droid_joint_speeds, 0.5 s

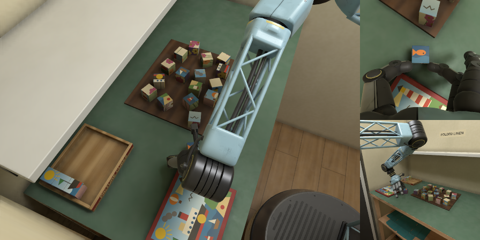R joints 18 83 60 116 -111 89 -118, 618 163 26, 31 -43 -85, -77 -64 4, 33, tips 0 -29 158, 30 110 167, 0 27 160, -30 110 167. Torso joints 614. Camera 482 459 738, 29 -45 -84, -83 -56 1

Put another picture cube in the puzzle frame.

[0.31, 0.04, 0.32, -0.07, 0.39, -0.15, 0.01, 0.74, 0.000, -0.007, 0.000, 0.000, 0.024, -0.016, 0.000, 0.007, 0.000, 0.000, 0.024, -0.016, 0.000]
